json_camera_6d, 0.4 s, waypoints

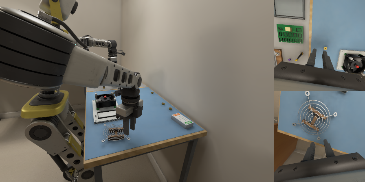R -30 157 505, -5 93 36, 58 -27 77, 30. L -175 -159 1007, 7 92 39, 20 37 -91, 22. Base. Camera 399, 5 -93 -36
{"right": {"position": [-0.030, 0.157, 0.505], "rotation": [-0.815, -0.244, 0.526, 0.578, -0.269, 0.770], "gripper": 0.030}, "left": {"position": [-0.175, -0.159, 1.007], "rotation": [0.977, -0.138, 0.161, 0.202, 0.373, -0.906], "gripper": 0.022}, "base": [0.000, 0.000, 0.000]}

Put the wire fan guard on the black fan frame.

{"right": {"position": [-0.030, 0.157, 0.505], "rotation": [-0.815, -0.244, 0.526, 0.578, -0.269, 0.770], "gripper": 0.030}, "left": {"position": [-0.190, -0.162, 1.087], "rotation": [0.935, -0.221, 0.278, 0.343, 0.354, -0.870], "gripper": 0.022}, "base": [0.000, 0.000, 0.000]}
